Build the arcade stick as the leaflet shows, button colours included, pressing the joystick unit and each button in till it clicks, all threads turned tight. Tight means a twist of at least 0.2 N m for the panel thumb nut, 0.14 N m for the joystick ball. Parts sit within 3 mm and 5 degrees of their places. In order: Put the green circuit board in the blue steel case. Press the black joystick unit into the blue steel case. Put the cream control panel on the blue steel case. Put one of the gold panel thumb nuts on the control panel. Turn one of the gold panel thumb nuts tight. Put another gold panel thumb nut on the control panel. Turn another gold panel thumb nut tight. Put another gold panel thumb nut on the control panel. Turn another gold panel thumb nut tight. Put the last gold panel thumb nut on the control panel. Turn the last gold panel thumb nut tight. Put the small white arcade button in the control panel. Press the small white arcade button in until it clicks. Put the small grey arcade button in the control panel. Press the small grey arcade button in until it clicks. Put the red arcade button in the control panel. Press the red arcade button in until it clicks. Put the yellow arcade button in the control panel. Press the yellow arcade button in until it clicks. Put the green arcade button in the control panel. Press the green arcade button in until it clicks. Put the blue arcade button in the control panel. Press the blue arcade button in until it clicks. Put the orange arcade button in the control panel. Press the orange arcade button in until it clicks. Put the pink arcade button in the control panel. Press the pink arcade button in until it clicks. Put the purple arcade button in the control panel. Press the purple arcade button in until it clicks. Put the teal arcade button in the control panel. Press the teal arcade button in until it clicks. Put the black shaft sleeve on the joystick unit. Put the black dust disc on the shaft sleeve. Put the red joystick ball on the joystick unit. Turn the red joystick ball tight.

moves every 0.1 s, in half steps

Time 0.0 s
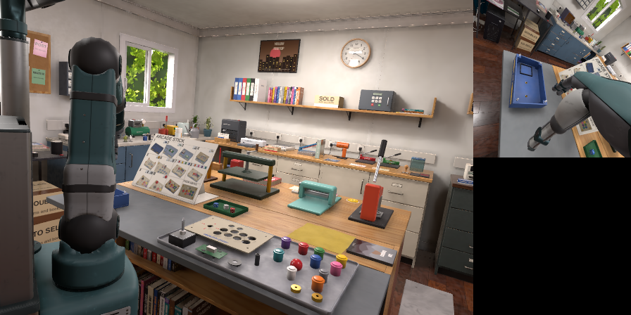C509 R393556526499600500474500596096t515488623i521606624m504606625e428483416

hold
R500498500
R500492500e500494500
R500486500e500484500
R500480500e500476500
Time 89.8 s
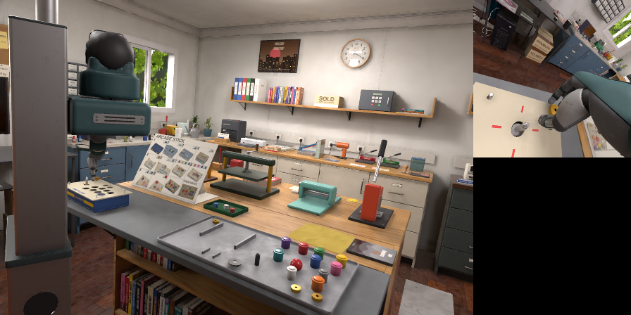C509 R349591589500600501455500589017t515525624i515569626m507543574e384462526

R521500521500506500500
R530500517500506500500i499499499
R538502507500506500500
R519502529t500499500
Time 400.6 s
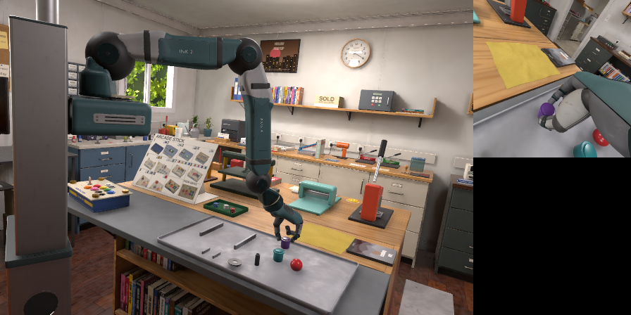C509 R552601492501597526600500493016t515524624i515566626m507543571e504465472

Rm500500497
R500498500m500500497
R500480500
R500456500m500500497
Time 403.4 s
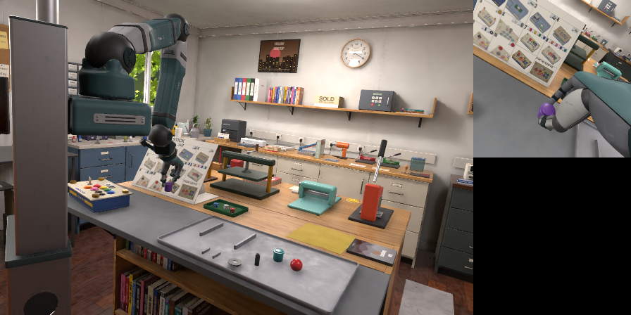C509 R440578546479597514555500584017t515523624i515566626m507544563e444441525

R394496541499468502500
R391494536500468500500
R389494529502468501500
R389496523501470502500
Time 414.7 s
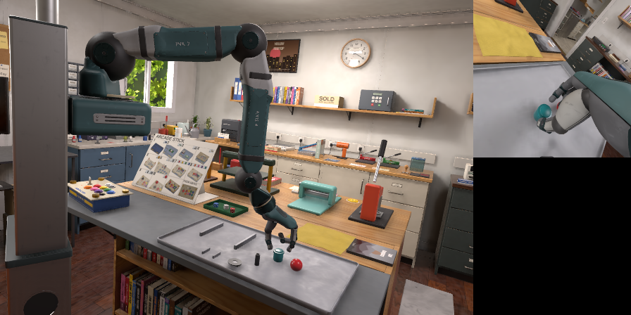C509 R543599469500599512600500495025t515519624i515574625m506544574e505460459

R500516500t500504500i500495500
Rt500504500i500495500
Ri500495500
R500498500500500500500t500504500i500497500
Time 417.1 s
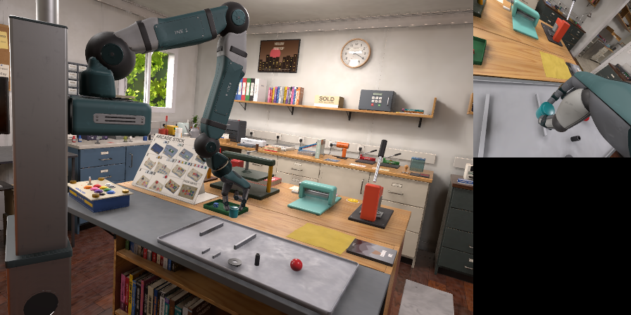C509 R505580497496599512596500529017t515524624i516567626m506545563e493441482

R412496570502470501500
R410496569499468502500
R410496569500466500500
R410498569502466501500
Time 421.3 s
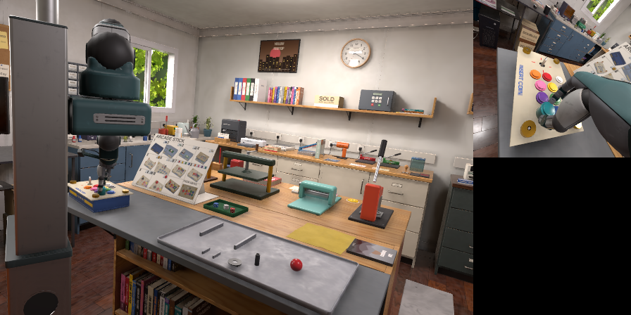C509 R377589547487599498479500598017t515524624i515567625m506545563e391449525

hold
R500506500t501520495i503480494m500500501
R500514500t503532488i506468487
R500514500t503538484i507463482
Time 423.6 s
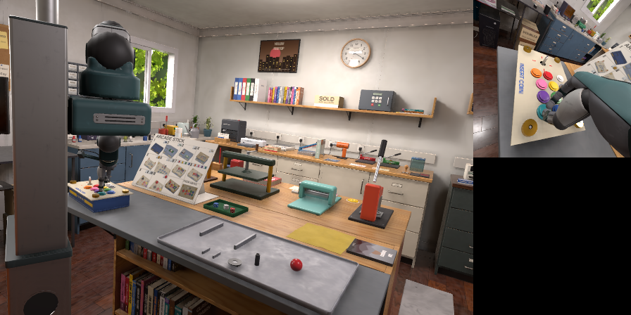C509 R377590547487599498479500598000t516540620i518550620m507544570e391451526

R500494500t499494504i498508505m500500504
Rt499491505i498512506
R500502500t499492503i498510504m500500503
R500506500i499506501m500500501
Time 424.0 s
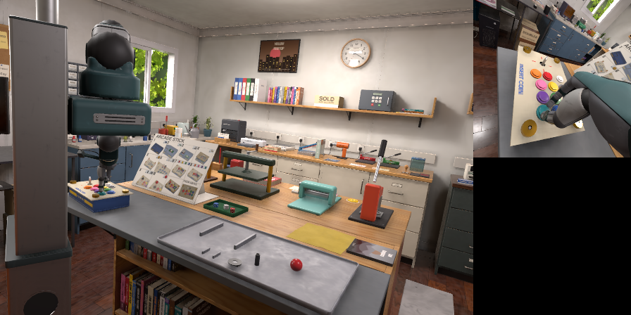C509 R377590547487599498479500598004t515532624i516560625m507543574e391450525

R500512500t500499500
R500516500
R500518500
R500520500t500501500
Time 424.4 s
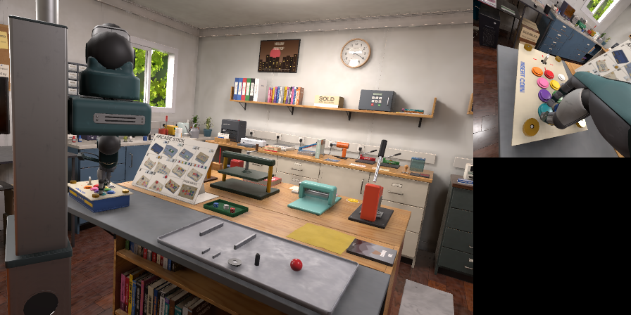C509 R377592547487599498479499598006t515531624i515562625m507543574e391453526

Rt500506499i501495499m500500499
Rt501507499i501494499m500500497
hold
Rm500500497
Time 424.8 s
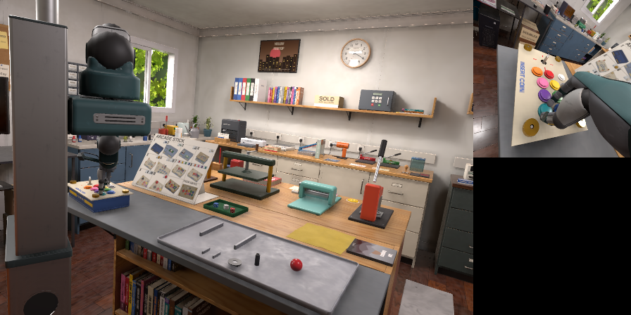C509 R377592547487599498479499598006t515531624i516562625m507543572e391453526

R501516498t500506499i500496499
R501510498t500502500i500498500m500500501
R500504500t500499500i500501500
R500502500t500496500i500503500
Rt500495500i500505500
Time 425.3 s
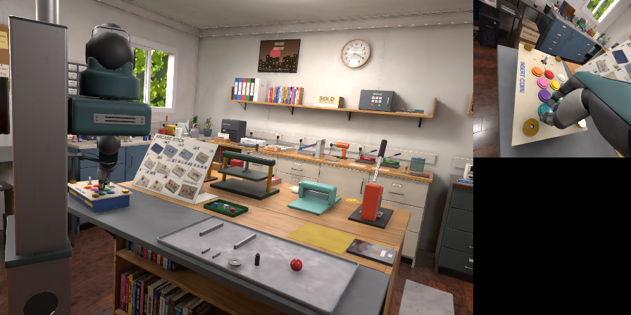C509 R377592547487599498479499598008t515530625i515563625m507543572e391453526

Rt500487500i500513500m500500501
R500500500t500487500i500514500
R500498500t500492500i500515500m499500502
R499498502i500514500
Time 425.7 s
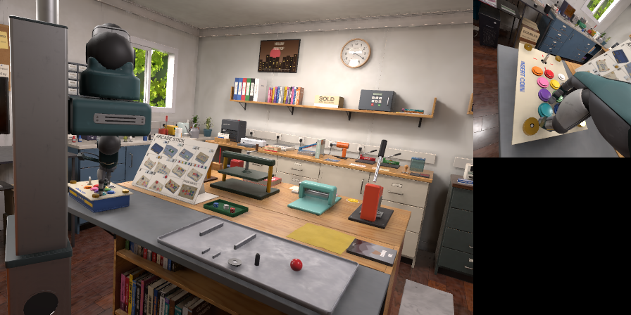C509 R377592547487599498479500598020t515521624i516569624m507543573e391453526

R499498502t501496500i500513500
R500496500t501496500
R501490498i500497501
R501484498t502497500i500493501
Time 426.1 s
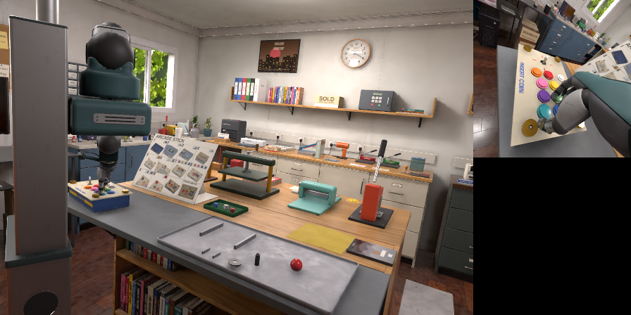C509 R377591547487599498478500598029t514519624i516583625m506543574e391451526

R501476498
R500470500t502499500i499496500
R500468500t500502500
R500472500
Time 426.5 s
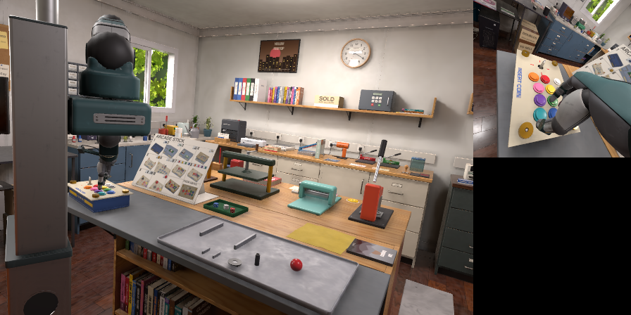C509 R377585547487599498479500598028t516517624i515576626m506543574e392445524

R500484500i500499500
R500494500
hold
hold
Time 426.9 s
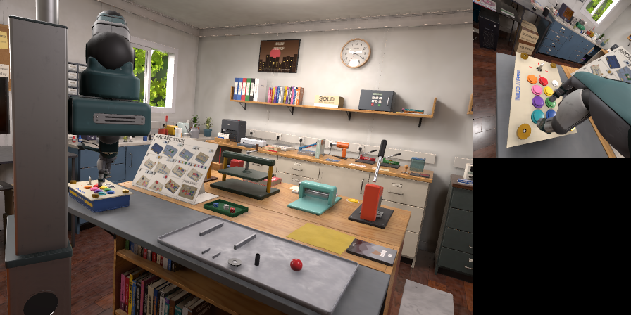C509 R377583547487599498479500598026t516518624i515575626m506543574e392443523

R498500499502490492500t499505500i500494500
R498500499504480487500t499511500i500488500
R498500499505476483500t499511500i500487500
R498500501505476485500t500511500i500488500
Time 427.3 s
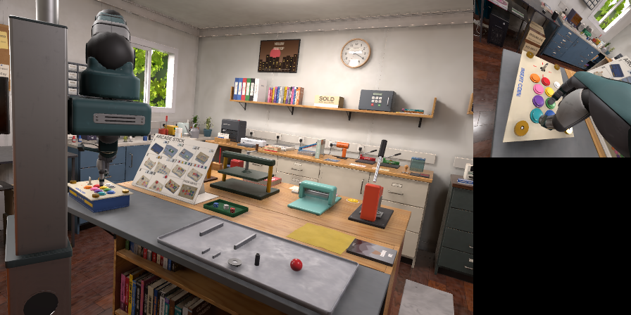C509 R377583547496600499467499594013t515527624i515566626m506543574e392443523

R498500499503486490500t500508500
R498500499t501507498i502490497m500500499
Rt500502500i500499499m501500500
R500502500t501507498i502492497m500500499
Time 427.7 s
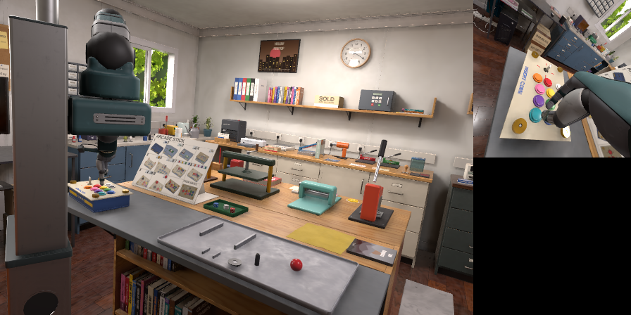C509 R376583547500600500461500592000t515535623i517555624m506543574e391442522

Rt502516494i503484493m500500497
R500506500t500499501i499503501m500500501
R500520500t500503499i499500500m500500499
R501534498t499494502i498508503m500500502
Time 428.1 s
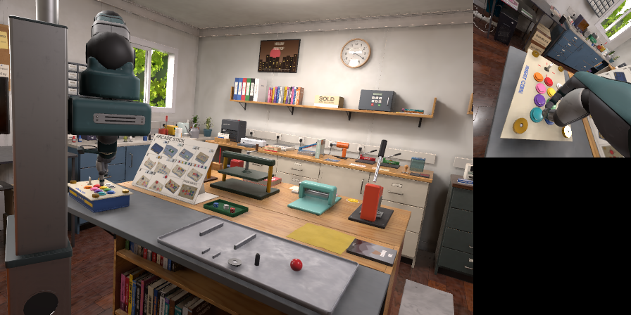C509 R376585547500600500461500592000t516538623i517554624m506543573e391445523

R501532498t500496502
R500522500t499496502
R500518500
R500518500
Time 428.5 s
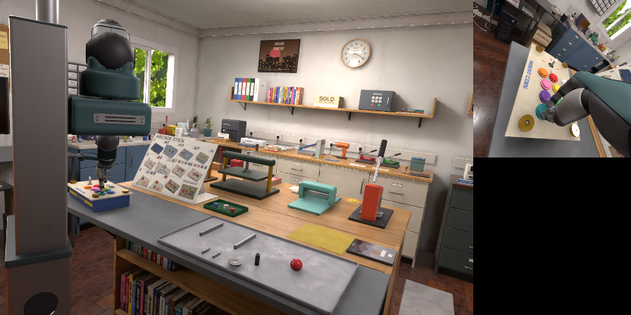C509 R377591547500600500461500592001t515535625i516558626m506544574e390450525

R500518500
R501522498
R501524498t501500499
Ri500503500
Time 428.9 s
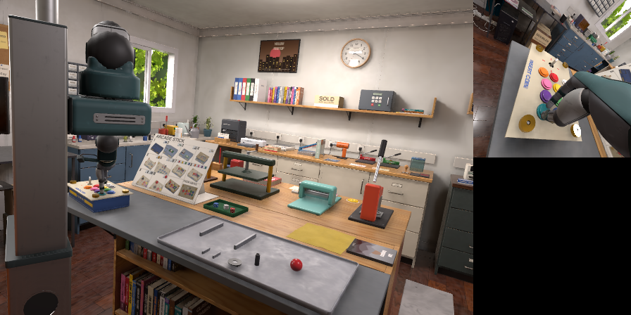C509 R376592547499600501461499592001t515534625i516557625m506544574e390451525

hold
Rt501502500i499504501
R501518496t501505499i500498500m500500499
R501500496t502515496i502487496m500500497
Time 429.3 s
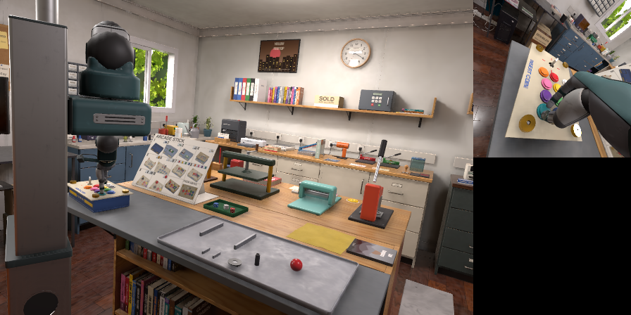C509 R376592547499600501461499592001t515535624i516558625m506544574e390451525

R504476499t502520493i503483493m500500498
R523450507500506500500t502512496i502489496
R547438512500512500500t500494501i499507501m500500501
R573458520500520500500t500485502i498515502m500500502
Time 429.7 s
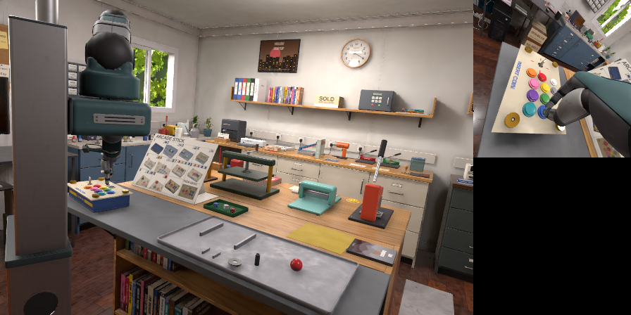C509 R383582549500600501467499594000t516539622i517554623m506544573e395442524

R594486528500526500500t499485502i498515502
R607502528500530500500
R610504523500530500500
R612504511501528498500
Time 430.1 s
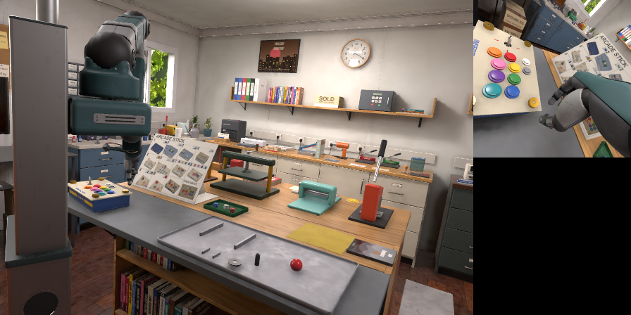C509 R402582554499600500486500599014t515527624i515567625m506544574e410441527

R611504498501528498500
R610506481500530500500
R607506465500530500500
R600504446501528498500
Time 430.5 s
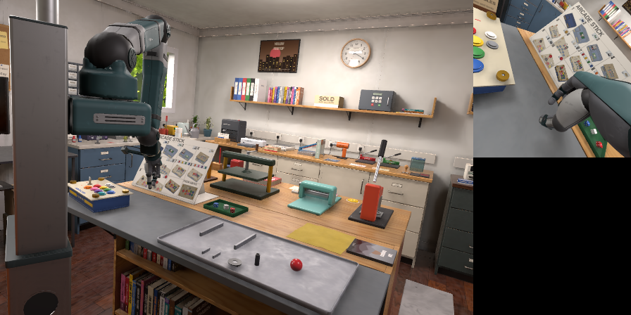C509 R427583549499600500510500599015t515526624i515567625m506544574e427442528

R593504434499526498500
R586504428498528499500
R585504425500530500500
R584504423501532498500
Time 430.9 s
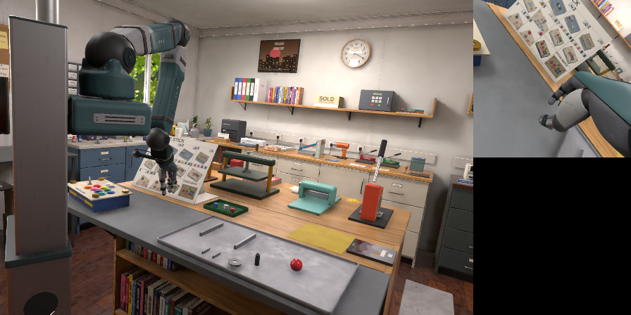C509 R443583536499600500529500596015t515526624i515567625m506544574e444445526

R582504422501532498500
R582504422498534499500
R582506422498536499500
R581504424500538500500
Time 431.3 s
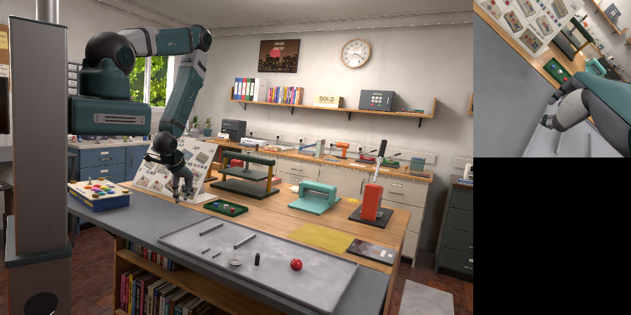C509 R459584520500600500552500585015t515526624i515567625m506544574e464449519

R579504425500538500500
R576504427498536499500
R576504427499536498500
R578504427501538498500
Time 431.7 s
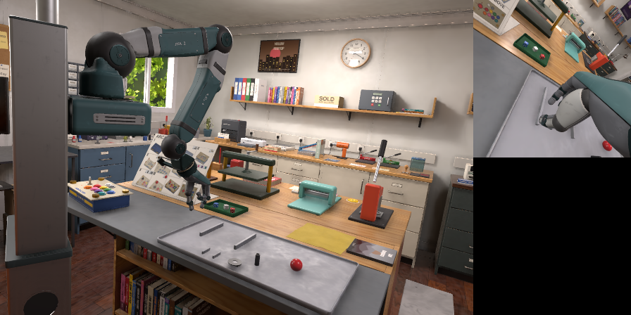C509 R477585503500600500576500565015t515526624i515567625m506544574e482451506

R578504427500538500500
R579502424498538499500
R580502422498536499500
R580504422498536499500
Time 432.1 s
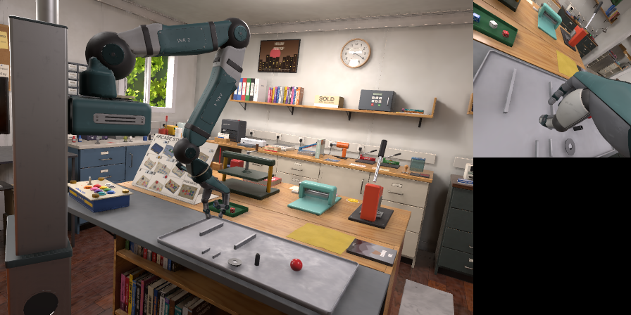C509 R494586488499600500591501542015t515526624i515567625m506544574e494450487

R580504420499534498500
R581504418499532498500
R581502418498530499500
R580502420500528500500
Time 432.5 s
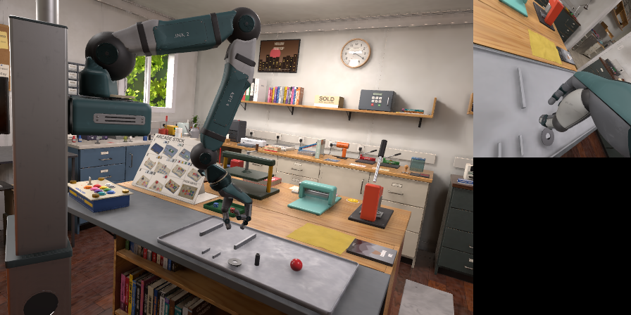C509 R509587473500600500598500522015t515526624i515567625m506544574e501448468

R577506423500526500500
R567516430500522500500
R553526443498516499500
R532536464498510499500
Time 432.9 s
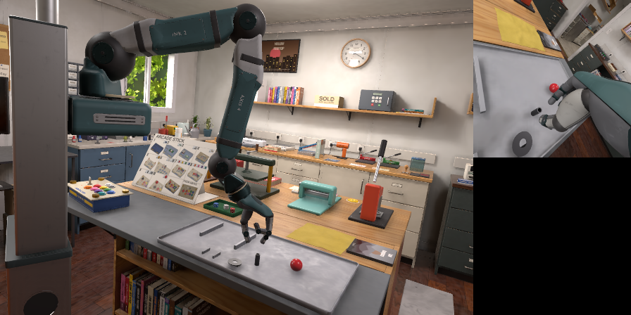C509 R524591459499600500600501504015t515526624i515567625m506544574e503449455

R516538482
R507526492
hold
hold
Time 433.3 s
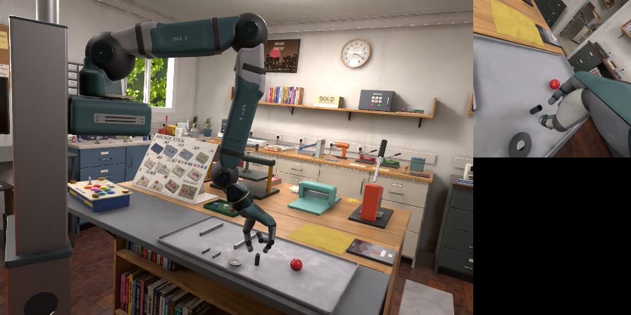C509 R525596457499600500600501504015t515526624i515567625m506544574e505455453

hold
R502508509500498500500
R506516516t501504499i501496499m500500499
R504522514500498500500t501500500i500501500m500499500
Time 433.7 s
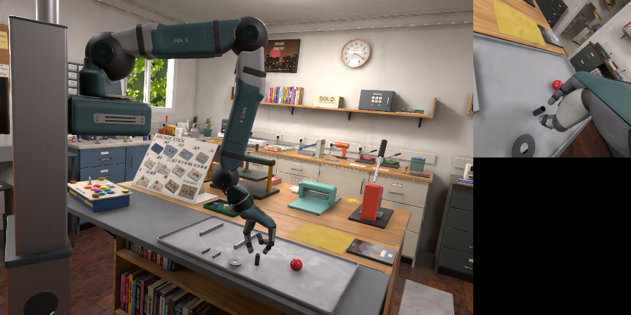C509 R526598459499600500600501505012t515527624i516566625m506544574e505457454

R502522507500498500500t501504500i501497500m500500499
R499524504t500502501i500498501m500500501
R501522502t500503501
R500514500t500504500i500496500
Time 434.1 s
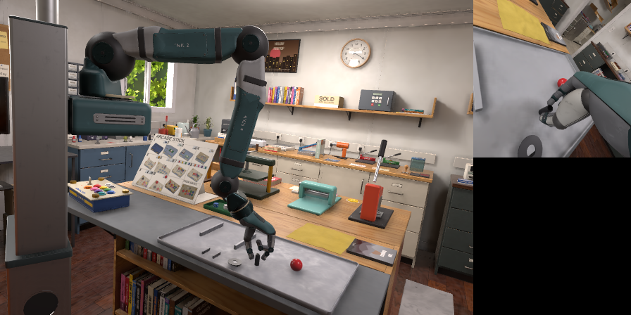C509 R526603460499600500600501505009t515530625i516564626m506543574e506462455

R500504500t500505500i500495500
Rt500505500i500495500
Rt499504500i500495500
hold
Rt500504499i500496499m500500499
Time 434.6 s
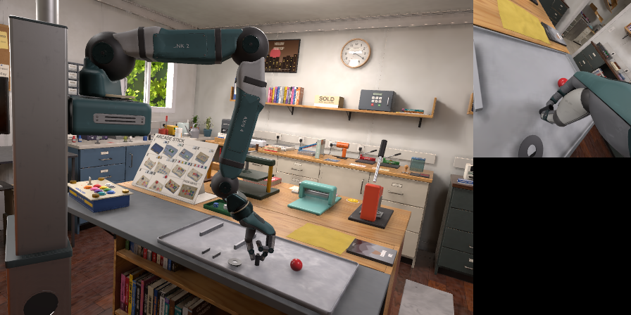C509 R526603460499600500600501505003t515534625i516559626m506544575e506462455

Rt501508497i501492497m500500497
Rt502511496i502490496
Rm500500497
Rt501511497i502489497m500500497
